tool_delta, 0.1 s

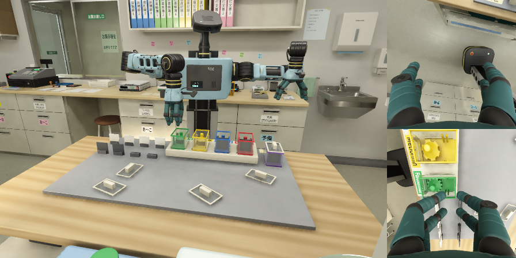R -74 268 842, 0 100 -1, -19 -1 -98, 18, tips 18 -17 131, 19 17 131, -19 17 131, -19 -17 131. L 477 217 1077, 0 100 0, -100 0 1, 112, tips 19 66 131, 19 -66 131, -19 -66 131, -19 66 131. Base. Camera 1281, 0 34 94, 100 0 0

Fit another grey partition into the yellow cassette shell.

R414511515501500500501t500501500i500500500m500500500r500500500 L500500500500500500500 B500500500
